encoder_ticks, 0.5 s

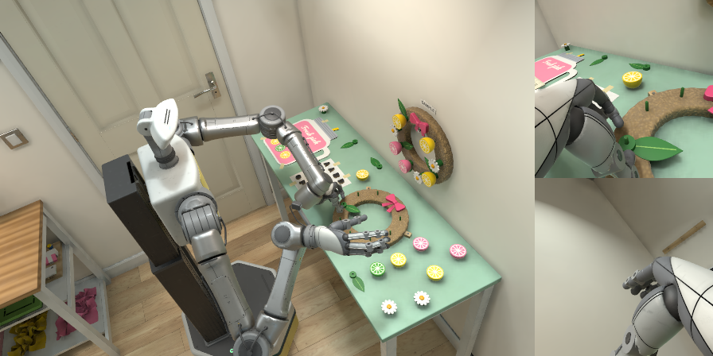R joints -6 57 16 142 -18 -77 131, 480 -542 425, 99 -10 -8, -7 -93 37, 104, tips 9 -10 133, 25 112 135, 7 113 135, -11 113 131. L joints 86 5 -87 79 -134 99 -22, 589 -139 41, 38 -21 -90, -55 -84 -4, 21, tips 15 -25 122, 17 -77 123, 7 -47 80, -11 -44 71. Torso joints 669. Base. Camera 155 -1113 1301, 13 71 -70, 90 -37 -21
1975,2697,2235,3667,1841,1176,3533,104,9,-10,133,25,112,135,7,113,135,-11,113,131,3031,2106,1058,2944,521,3177,1796,21,15,-25,122,17,-77,123,7,-47,80,-11,-44,71,669,0,0,2048

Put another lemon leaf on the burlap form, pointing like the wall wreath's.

1978,2700,2237,3667,1846,1172,3532,104,9,-10,133,25,112,135,7,113,135,-11,113,131,3054,2263,1075,3074,553,3176,1760,21,16,-25,122,17,-77,123,7,-47,81,-11,-44,71,667,0,0,2048
